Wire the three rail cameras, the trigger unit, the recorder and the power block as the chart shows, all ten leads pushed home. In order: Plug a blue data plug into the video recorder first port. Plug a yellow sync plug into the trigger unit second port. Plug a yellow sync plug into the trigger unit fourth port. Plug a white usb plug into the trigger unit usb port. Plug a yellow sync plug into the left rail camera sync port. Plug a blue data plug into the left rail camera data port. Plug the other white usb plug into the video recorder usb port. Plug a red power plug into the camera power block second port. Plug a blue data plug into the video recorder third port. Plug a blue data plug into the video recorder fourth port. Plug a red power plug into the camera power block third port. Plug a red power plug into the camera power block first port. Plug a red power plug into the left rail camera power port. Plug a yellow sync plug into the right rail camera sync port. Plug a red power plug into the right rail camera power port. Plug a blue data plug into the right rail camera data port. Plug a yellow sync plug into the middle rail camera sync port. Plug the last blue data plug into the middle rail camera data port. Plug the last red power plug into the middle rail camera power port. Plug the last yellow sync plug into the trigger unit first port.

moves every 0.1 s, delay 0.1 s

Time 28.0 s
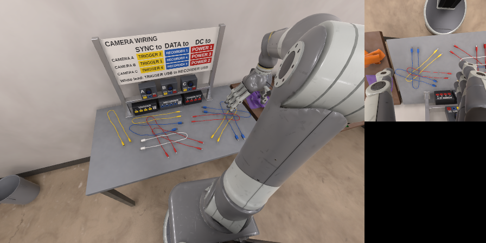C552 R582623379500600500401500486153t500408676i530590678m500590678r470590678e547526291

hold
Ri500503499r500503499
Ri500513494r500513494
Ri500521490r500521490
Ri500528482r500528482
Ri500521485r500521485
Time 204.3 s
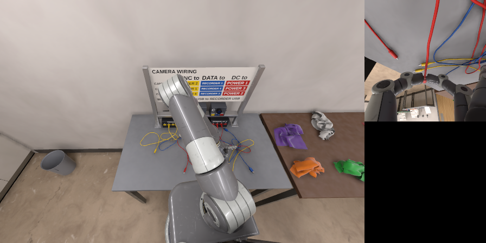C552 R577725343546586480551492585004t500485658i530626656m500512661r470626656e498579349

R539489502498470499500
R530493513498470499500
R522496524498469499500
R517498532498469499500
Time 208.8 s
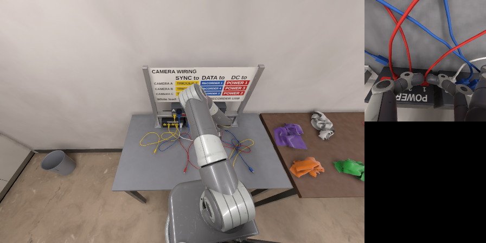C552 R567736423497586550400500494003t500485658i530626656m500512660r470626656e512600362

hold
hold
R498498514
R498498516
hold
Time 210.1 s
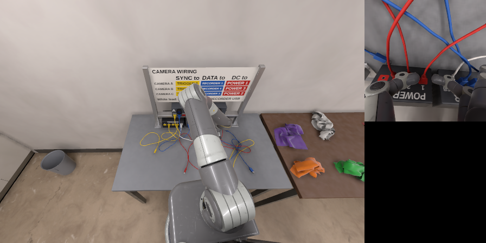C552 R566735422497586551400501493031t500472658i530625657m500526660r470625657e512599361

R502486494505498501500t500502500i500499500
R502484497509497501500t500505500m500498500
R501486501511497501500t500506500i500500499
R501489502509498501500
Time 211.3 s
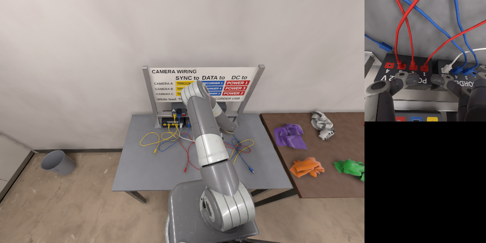C552 R566729422493577564401500488024t500475658i530624658m500522660r470625657e514598362

R498516504t500504499i500499500m500495498r500498501e498515503
R498516502t500500501i500503497m500501501r500501499
R499514500t500500501i500505495r500505496
R500508500i500504496r500505496
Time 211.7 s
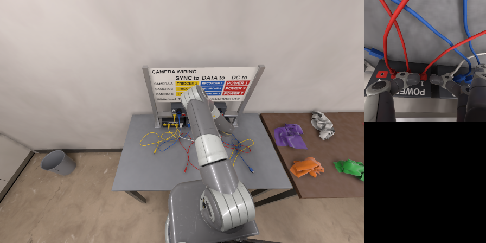C552 R566736423492576564401499488019t500478657i530620661m500520659r470620661e515604363

Ri500505495r500503497
Rt500498501i500506494
Rr500501499
Rt500503502i500505495m500496500r500502498
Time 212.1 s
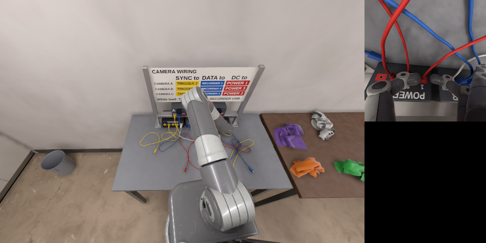C552 R566737423492576564401500488020t500478657i530622659m500521660r470622659e514605363

Rt500504501i500503497m500495500
Ri500502498m500495500
Rt500504501m500495500
Rm500495500
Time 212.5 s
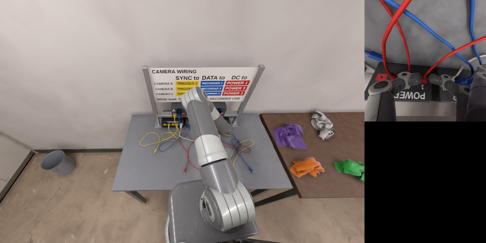C552 R566737423493576564401500489013t500481657i530622659m500517660r470622660e514605363

Rt500503501m500495500
Rt500498500m500495500
Rt500503498i500502498m500494496
Rt500510494i500499501m500483489r500499500
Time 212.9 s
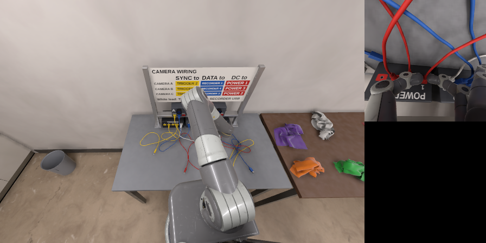C552 R566737423492576564401500488007t500482658i530622659m500512661r470622660e514605363

R499503500t500518490i500495504m500474481r500496503
Rt500519488i500492506m500472480r500493506
Ri500491507r500494505
Rt500520488i500493505r500495503
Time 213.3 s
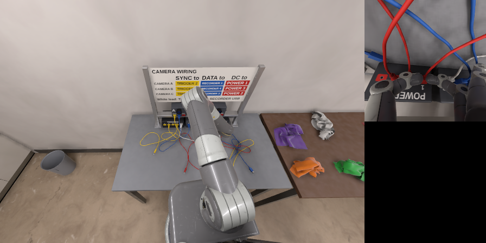C552 R566737423493576564401500489005t500483658i530613666m500511659r470613666e514605363

Ri500496503m500472480r500496503
Ri500497502r500497502
hold
hold
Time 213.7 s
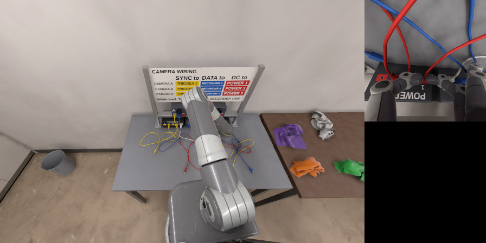C552 R566737423493576564401500489005t500483658i530608670m500511660r470608670e515605363

hold
Rt500520487m500471479r500498501
Ri500507495r500509493
Rr500511492
Rr500513490
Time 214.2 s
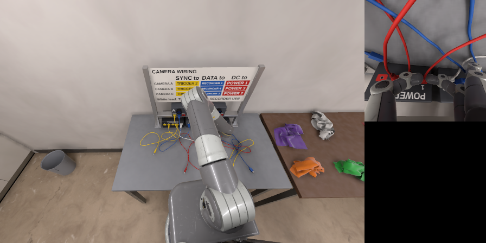C552 R566737423493576564401500489005t500483658i530609670m500511660r470611668e514605363

Ri500507495r500512490
Ri500507495
hold
Ri500506495r500504496
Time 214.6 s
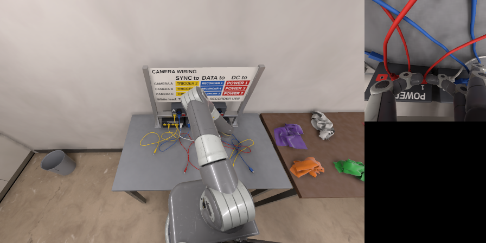C552 R566737423493576564401500489005t500483658i530616665m500511660r470623658e514605363

hold
hold
hold
R499501500
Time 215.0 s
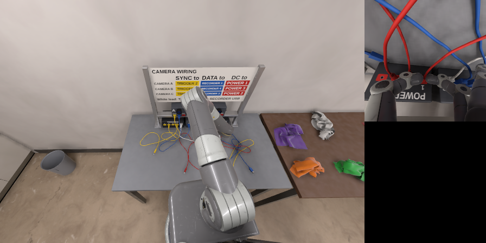C552 R566737423493576564401500489005t500483658i530620661m500511660r470623658e514605363

R499499501
hold
hold
R499500501
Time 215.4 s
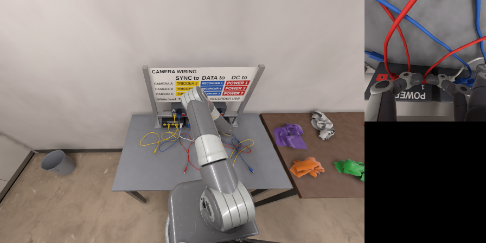C552 R566737423493576564401500489005t500483659i530620661m500511660r470623658e514604363

hold
hold
R499500503
R499500505
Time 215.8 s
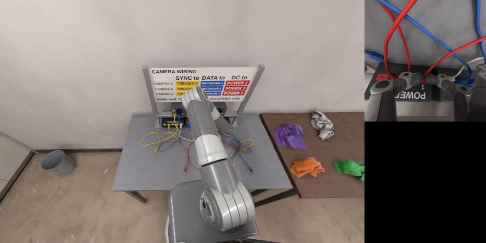C552 R566737423493577564401500489005t500483659i530620661m500511660r470623658e515604363

R499500507
R499500508
R499500508
hold
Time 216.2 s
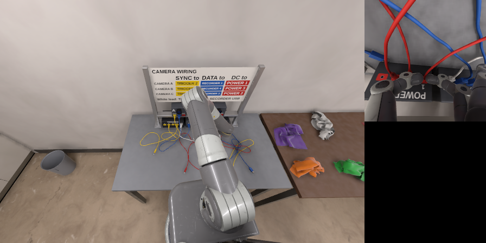C552 R566736424493577564401500489005t500483658i530620661m500511660r470623658e515604363

hold
hold
hold
R499500503t500498499i500505496m500495496r500502498
R499500500t500490499i500506495m500515500
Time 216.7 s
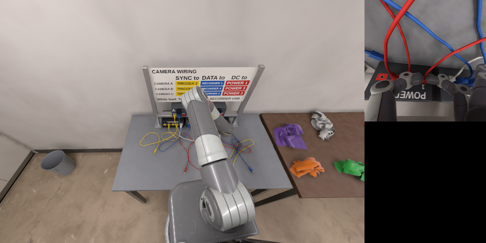C552 R566736424493577564401500488005t500483659i530621660m500511660r470623658e515604363

Rt500488499i500506495m500518500
R500500498t500488500m500520501r500503497
R501497491t500490501i500502497m500506501
R501493482t500493501m500498500
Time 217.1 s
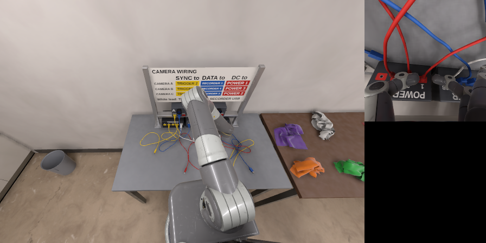C552 R566736422492577564401500488033t500472657i530625657m500528660r470623659e515603362

R501484471t500497501i500503497
R500477462500498500500t500503501
R495476458499490500500t500505500i500504496e504478495
R488480458498481501500t500505500i500502498e508484497
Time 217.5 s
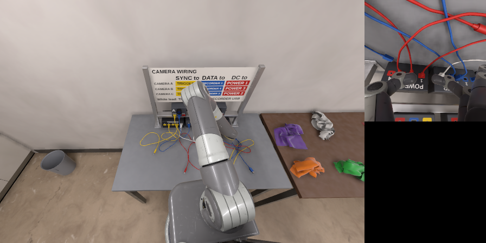C552 R565727406489577563402500482030t500471658i530625657m500524660r470623659e515594361

R482486463497474501500i500501499e510490499
R478491468497470501500e508498501
R476494471497469501500e504504502
R475495472497468501500e499504501
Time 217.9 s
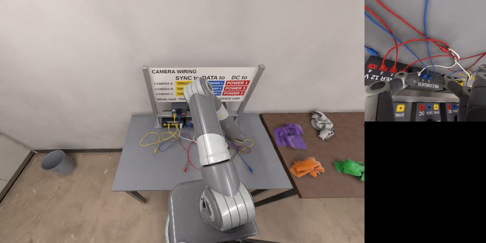C552 R555722391464579550418498443027t500474658i530623658m500524660r470623659e517592360

R475494472497468501500e493505500
R475494472497468500500
R475494473497468499500
R474494473497469499500
